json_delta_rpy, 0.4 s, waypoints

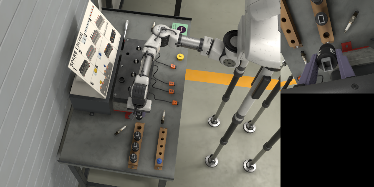R 651 312 182, 0 1 -100, 100 0 0, 35. Base. Camera 531 1017 1681, 8 -48 -87, -99 -16 0

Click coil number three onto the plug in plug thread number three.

{"arm": {"position": {"x": 15.7, "y": -72.8, "z": 53.4}, "rotation": {"roll": -0.1, "pitch": 0.1, "yaw": 0.0}, "grip": 0.00}}
